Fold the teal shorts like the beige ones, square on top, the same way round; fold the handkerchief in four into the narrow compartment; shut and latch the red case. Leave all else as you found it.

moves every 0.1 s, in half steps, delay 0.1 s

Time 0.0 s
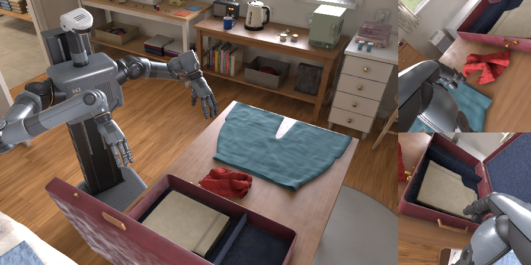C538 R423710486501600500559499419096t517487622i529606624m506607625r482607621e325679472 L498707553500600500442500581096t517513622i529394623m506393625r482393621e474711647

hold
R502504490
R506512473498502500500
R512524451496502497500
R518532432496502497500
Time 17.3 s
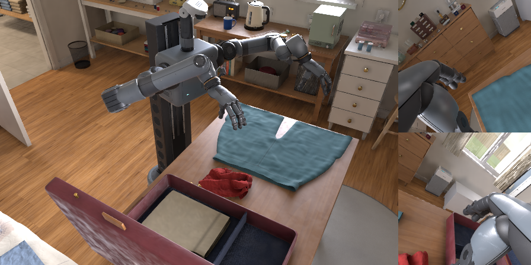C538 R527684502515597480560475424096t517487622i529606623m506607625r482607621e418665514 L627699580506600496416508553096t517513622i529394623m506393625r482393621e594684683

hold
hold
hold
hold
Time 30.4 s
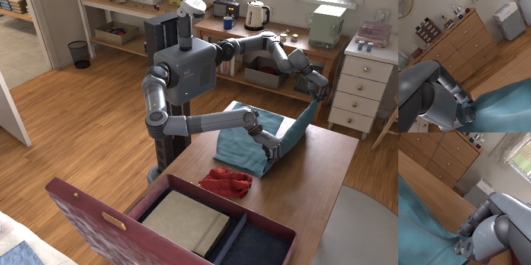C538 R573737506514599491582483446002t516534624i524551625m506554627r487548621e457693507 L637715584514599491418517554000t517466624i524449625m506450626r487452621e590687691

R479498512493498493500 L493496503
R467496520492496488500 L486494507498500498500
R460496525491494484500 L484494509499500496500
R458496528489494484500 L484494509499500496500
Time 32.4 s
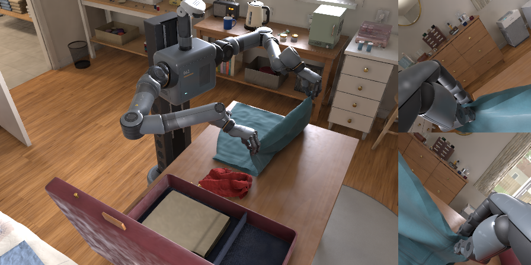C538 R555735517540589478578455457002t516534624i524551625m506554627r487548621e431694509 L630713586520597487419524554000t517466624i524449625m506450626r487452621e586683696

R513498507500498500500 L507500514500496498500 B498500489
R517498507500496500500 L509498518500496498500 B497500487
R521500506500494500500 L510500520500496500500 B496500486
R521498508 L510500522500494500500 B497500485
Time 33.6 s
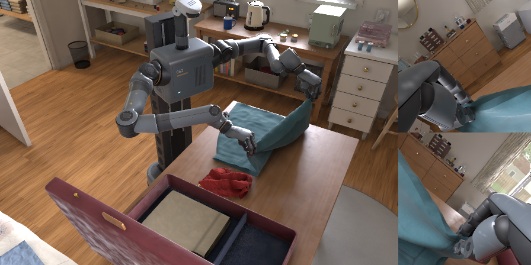C538 R552735515539589478577455455002t516534624i524551625m506554627r487548621e426698517 L629713582519597486420524556000t517466624i524449625m506450626r487452621e586694691

R540498516500492500500 L520500541500490498500 B495500477
R542500517500492500500 L520500541500490500500 B494500476
R544498517500490498500 L520498541500490500500 B494500476
R543500519500490498500 L520500543500490500500 B495500475
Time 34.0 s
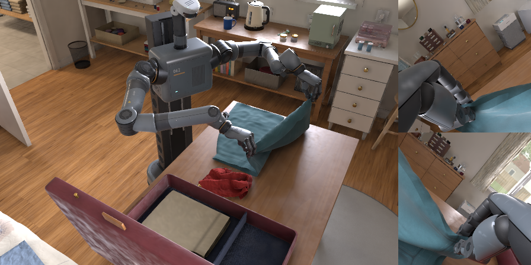C538 R551735515539589477577455454002t516534624i524551625m506554627r487548621e424699522 L629713581519597486421524556000t517466624i524449625m506450626r487452621e585699689

R543498519498490500500 L521500545502490500500e481516525 B495500475
R544498517500490500500 L522500543502490498500e483512521 B494500475
R543500519500490500500 L521500545500490498500e481514523 B494500476
R543498521500490500500 L521498547500490500500 B495500476
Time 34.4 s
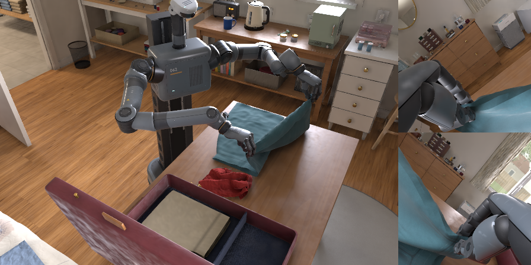C538 R551735514539589477577455454002t516534624i524551625m506554627r487548621e423699527 L628713580520597486421524556000t517466624i524449625m506450626r487452621e584703687

R545498519500490498500 L521498547500490500500 B495500477
R544500517500492498500 L522500543502490500500 B495500477
R544500517500492500500 L520500543502492500500 B495500478
R542498517498490500500 L520500543500492500500 B495500478
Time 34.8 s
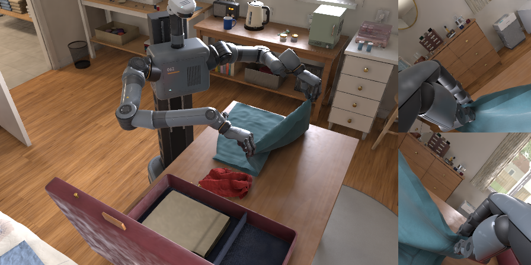C538 R551735515539589477577455454002t516534624i524551625m506554627r487548621e424699531 L628713581520597486421524556000t517466624i524449625m506450626r487452621e582706685

R539500518498490500500 L520500543500490500500 B495500479
R539498518500492500500 L518498540500490500500 B495500479
R537498518500492500500 L519498538500492500500 B496500481
R535500517500492498500 L519500538500492498500 B496500482
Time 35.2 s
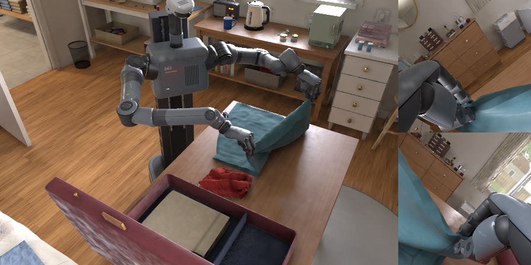C538 R551735515539589477577455455002t516534624i524551625m506554627r487548621e424698535 L628713581520597486421524556000t517466624i524449625m506450626r487452621e580709684

R536500515500492498500 L517500538500492498500e484504519 B496500483
R534500515500492500500 L515498536500492500500e486502518 B497500484
R530498514500492500500 L514500533502494500500 B497500486
R528500512500494500500 L514500529502494500500 B497500488
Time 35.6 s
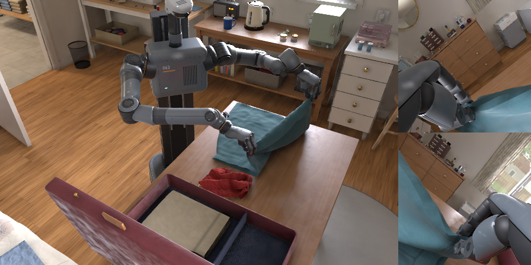C538 R552735515539589477577455455002t516534624i524551625m506554627r487548621e425697540 L629713582520597486420524555000t517466624i524449625m506450626r487452621e578711683

R526500513500494500500 L512500529500494500500 B497500489
R522498513 L511498527500494500500 B498500490
R518498510500496498500 L510498522500496500500 B498500491
R517500507500496498500 L509500518500496500500 B498500493
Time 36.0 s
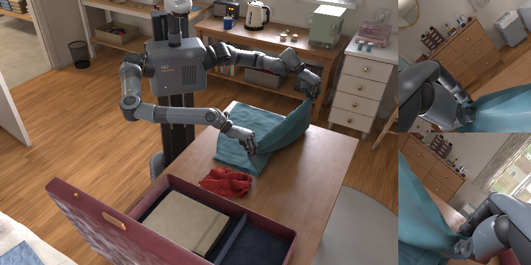C538 R553735516539589478577455456002t516534624i524551625m506554627r487548621e426696543 L629713584520597487420524555000t517466624i524449625m506450626r487452621e577712683

R514500509500496500500 L507500518500496500500 B499500495
R513498509 L505498517 B500500497
R511500506500498500500 L505500513500498500500
R509500506 L504500511
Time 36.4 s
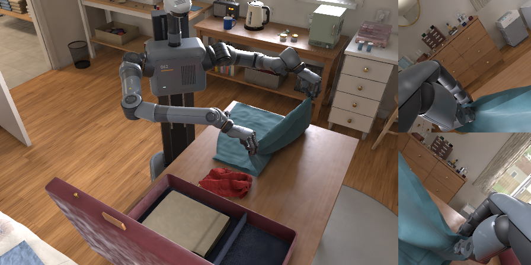C538 R554735517539589478578455456002t516534624i524551625m506554627r487548621e427696544 L630713585520597487420524554000t517466624i524449625m506450626r487452621e576714683

R508500502498498500500 L503498507500498498500 B498500502
R503498495 L503498496 B496500504
R498498487500500500500 L500498488500500500500 B494500506
R497498483 L500498480 B492500508
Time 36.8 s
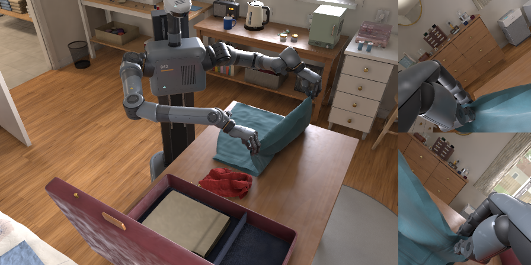C538 R556735518540589478578455458002t516534624i524551625m506554627r487548621e429696545 L631713588521597487419524553000t517466624i524449625m506450626r487452621e576713685

R497500477 L502500472500502500500 B490500509
R493500472500502500500 L501500465e520484484 B489500511
R490498467500504500500 L498498459500504500500 B488500512
R487498463500504500500 L497498453500504500500 B487500513
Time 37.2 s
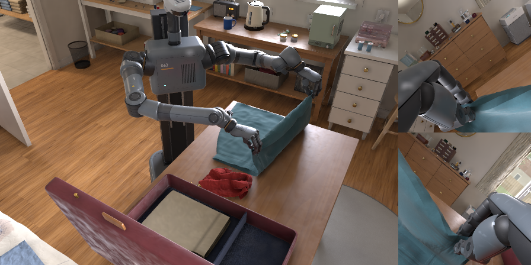C538 R558735520540589479579455459002t516534624i524551625m506554627r487548621e431694548 L632713590521597488418524552000t517466624i524449625m506450626r487452621e578710689

R486500458500504500500e490504500 L498498449498504500500 B486500513
R482500456500504500500 L495498444498506500500 B485500513
R482500456500506500500 L496500440500506500500 B484500514
R483498454498506500500 L496498438500506500500 B484500515
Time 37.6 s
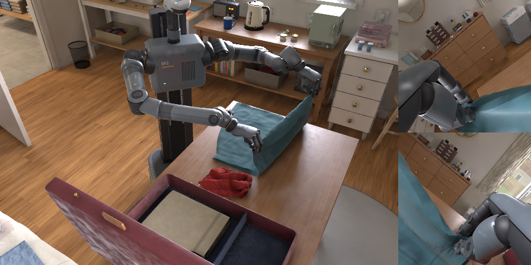C538 R559735520540589480580455459002t516534624i524551625m506554627r487548621e432694553 L632713591520597487418524552000t517466624i524449625m506450626r487452621e581706692

R483500454498506498500 L496498440498506500500e528468465 B484500515
R483500452 L496500438498506500500 B484500515
R481500453500504500500 L496498438500506500500 B485500515
R481498453500506500500 L494498438500506500500 B485500514
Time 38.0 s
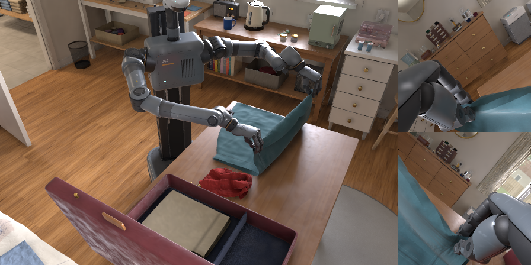C538 R559735521541589479579454460002t516534624i524551625m506554627r487548621e434694558 L632713592520597488418524551000t517466624i524449625m506450626r487452621e583699696

R480502455500506500500 L494498440498506500500 B486500513
R480500459500506500500 L493498445498506500500 B487500512
R481500462500506500500 L492498447500506500500 B488500511
R483500464 L493500452500506500500 B490500510
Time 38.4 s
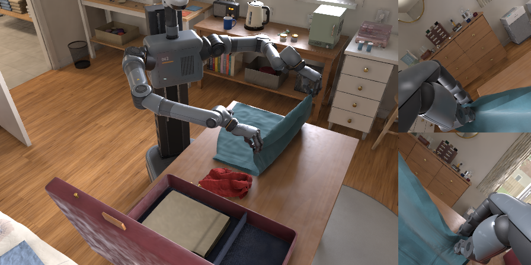C538 R559735521540589479579455459002t516534624i524551625m506554627r487548621e435694562 L632713592520597488418524551000t517466624i524449625m506450626r487452621e585691698

R484500470500504500500 L494498458 B492500508
R485500474500504500500 L493500464498504500500 B493500506
R486500479500504500500 L494500470 B495500504
R487498485 L494498478500504500500 B497500503
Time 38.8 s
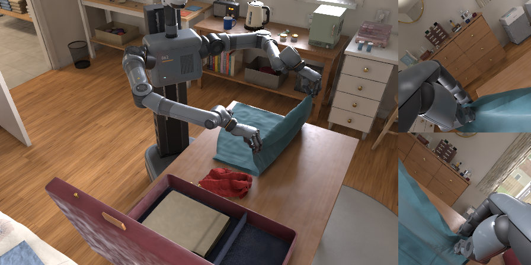C538 R558735520540589479579455459002t516534624i524551625m506554627r487548621e435694564 L632713591520597488418524552000t517466624i524449625m506450626r487452621e585688699

R489498492 L495498485
R491500494500502500500 L496502491e503492495
R493500494 L495500493e502486498
hold
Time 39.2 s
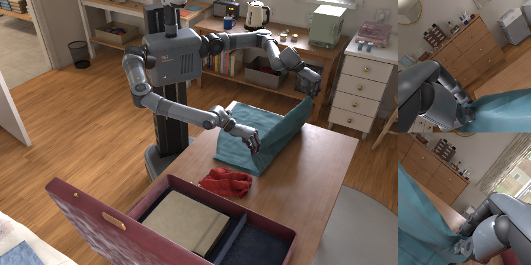C538 R556735519540589479579455458002t516534624i524551625m506554627r487548621e433694564 L631713589520597488418524553000t517466624i524449625m506450626r487452621e585685697

R496500499 L496498497
hold
R498500500
hold
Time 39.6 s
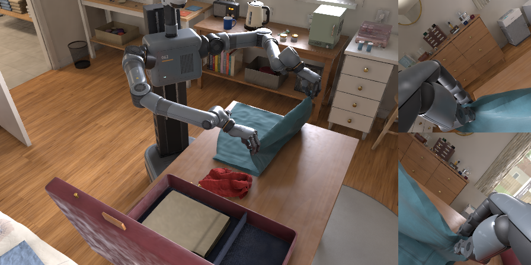C538 R556735519540589479579455458002t516534624i524551625m506554627r487548621e433694564 L630713588520597487418524553000t517466624i524449625m506450626r487452621e585685697

hold
R500498502 L502498502
R500500500 L500500500
L498500500
hold
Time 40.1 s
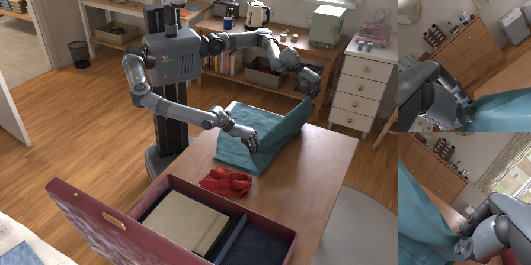C538 R556735519540589479578455458002t516534624i524551625m506554627r487548621e433694564 L630713588520597487418524553000t517466624i524449625m506450626r487452621e585685697

hold
hold
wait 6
R495500503498502498500 L491498506498500498500
R491500504 L479496514497502495500
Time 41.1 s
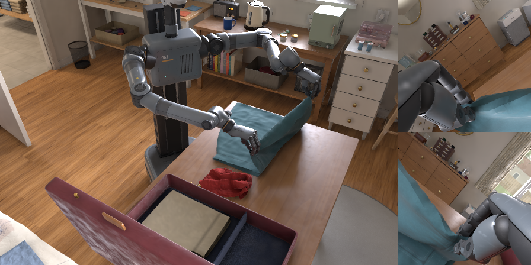C538 R555735519540589478578454457002t516534624i524551625m506554627r487548621e432694564 L630713588521597487419524553000t517466624i524449625m506450626r487452621e585685698

R486502507497504495500 L467496524495502493500
R484504509497506495500 L458496528494502491500
R484504511497506495500 L455496530494502491500
R484504511495506493500 L455496532494502491500
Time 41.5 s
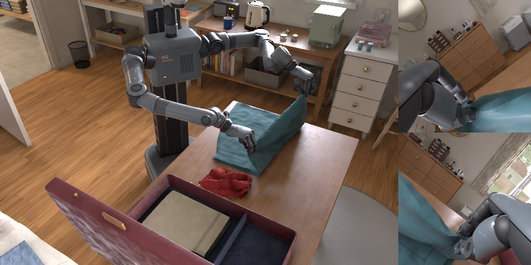C538 R553736521542587475575451456002t516534624i524551625m506554627r487548621e428695563 L621712594526595482422532553000t517465624i524449625m506450626r487452621e582691706

R484504509495504493500 L455496532494502491500e478534538
R484504509497504495500 L455496530494502491500
R484504509495506495500 L455496530494502489500
R484504509495506493500 L455498530496502491500
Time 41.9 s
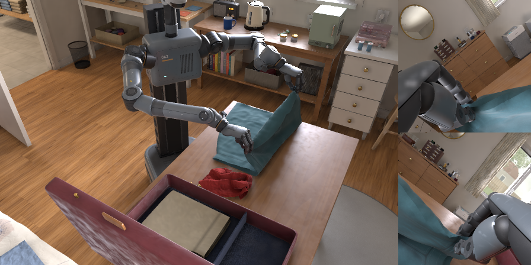C538 R549737523545584470571446455002t516534624i524551625m506554627r487548621e422700563 L612711600533591477425541553000t517465624i524449625m506450626r487452621e577699714

R486504507497506495500 L465496523495502493500
R491502504498504498500 L474498515497502495500
R497502504498502498500 L488500510
L497500504
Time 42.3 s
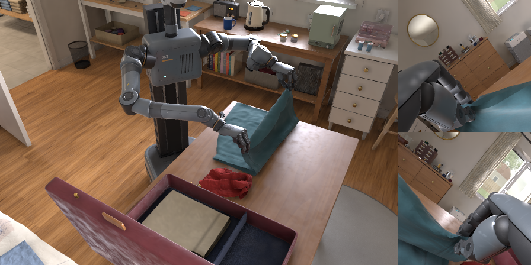C538 R547738524547582468568443453002t516534624i524551625m506554627r487548621e420704564 L606711604536589474428545552000t517465624i524449625m506450626r487452621e574703718

R500500500 L500500500500500500500
hold
hold
hold
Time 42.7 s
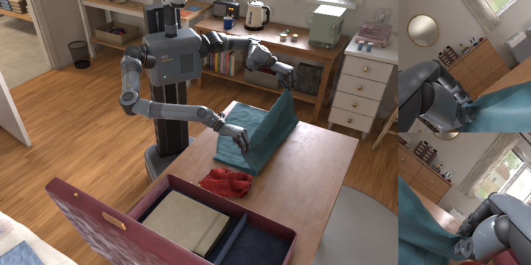C538 R547738524547582468568443453002t516534624i524551625m506554627r487548621e420704564 L606711604536589474428545552000t517465624i524449625m506450626r487452621e573703718

hold
R498500498 L499498496 B499500501
R499500494 L499498494 B498500502
R498498491 L502500492 B497500504
R498498489 L502500488500502500500 B495500505
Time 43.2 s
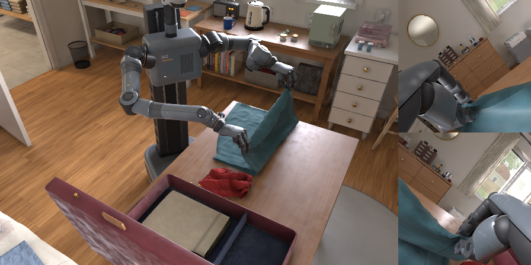C538 R548738524547582468568443454002t516534624i524551625m506554627r487548621e420704564 L606711604536589474427545552000t517465624i524449625m506450626r487452621e574703718

R499500485 L501498484 B494500506
R497498483500502500500 L500498480e515482487 B493500507
R496498481 L501498474500502500500e518476483 B492500508
R493500476500502500500 L500498471500504500500 B491500509
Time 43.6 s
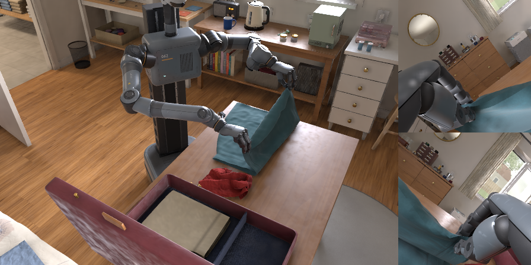C538 R549738524547582468568443454002t516534624i524551625m506554627r487548621e422703566 L607711605537590475427545552000t517465624i524449625m506450626r487452621e575699720

R491498474500504500500 L500498467 B491500509
R489500471 L499498465498504500500 B490500510
R490500469500504500500 L500498461 B489500510
R490498467 L500500461500504500500 B489500511
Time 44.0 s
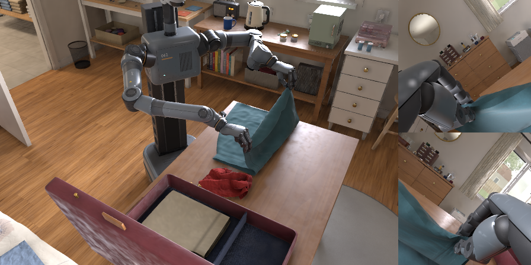C538 R550738525547582469569443455002t516534624i524551625m506554627r487548621e423702568 L607711606537589474427545552000t517465624i524449625m506450626r487452621e576695721

R490498467498504500500 L498498459500506500500 B489500511
R487500465 L499500457 B489500511
R486500467500504498500 L499498457498504500500 B489500510
R486498467500506498500 L496498458498506500500e515494466 B489500510
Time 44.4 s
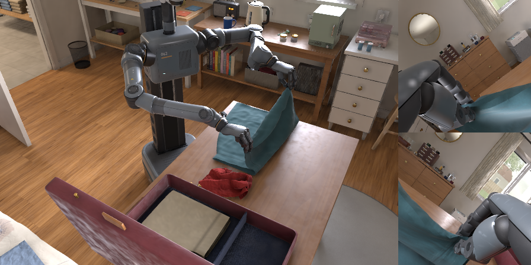C538 R550738525548582468569443455002t516534624i524551625m506554627r487548621e425699572 L608711606537590475427545551000t517465624i524449625m506450626r487452621e577687722

R486500469 L498498461500504500500e516510462 B490500510
R488498471500504500500 L497500463500504500500 B491500510
R488500471 L499500463500504500500 B491500509
R487500473500504500500 L497500465500504500500 B491500508
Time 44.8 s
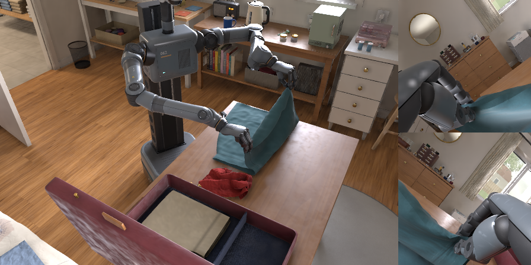C538 R551738525548582469568443455002t516534624i524551625m506554627r487548621e426698574 L608711606537589475427545551000t517465624i524449625m506450626r487452621e577690722

R485500474 L494498468500504500500 B492500507
R486498479500504500500 L494498470500504500500e507508477 B494500506
R488500479 L497500475 B495500505
R491502484500502500500 L498500479498502500500 B496500503
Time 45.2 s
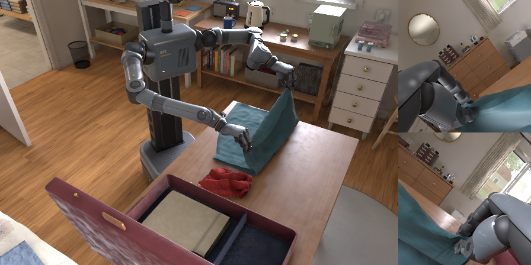C538 R549737525548582468568443454002t516534624i524551625m506554627r487548621e426697576 L607711605537590475427545552000t517465624i524449625m506450626r487452621e576693721

R492500488500502500500 L497500485 B497500502
R491496492 L496498491500502500500
R493498494 L495500493
R495500497 L497500493500502500500
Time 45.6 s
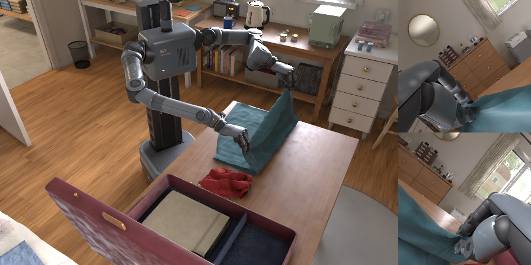C538 R548737524547582468568443454002t516534624i524551625m506554627r487548621e425696576 L607711604536589474427545552000t517465624i524449625m506450626r487452621e576694720

R495500497500502500500 L497500495
R496500499 L498498500
hold
hold
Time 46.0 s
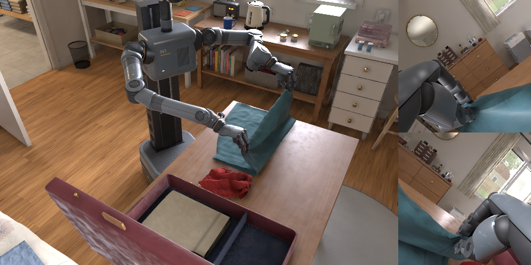C538 R547738523547582468568443453002t516534624i524551625m506554627r487548621e425697576 L606711603536589474428545553000t517465624i524449625m506450626r487452621e576695719

hold
hold
hold
hold
R496500501 L488502508498500498500
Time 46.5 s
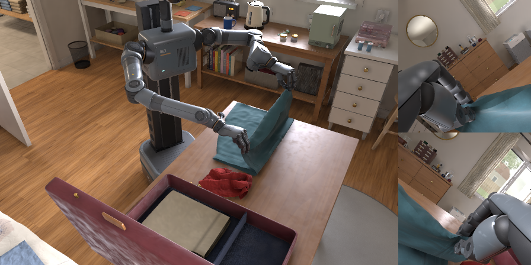C538 R547738523547582468567443453002t516534624i524551625m506554627r487548621e424697576 L606711603536589474428545553000t517465624i524449625m506450626r487452621e576695719

R491502504498498498500 L476504516497500495500
R486504507497498495500 L465508523495500493500
R484508509495498495500 L455512530494498491500
R484508507495498493500 L453516531492498488500
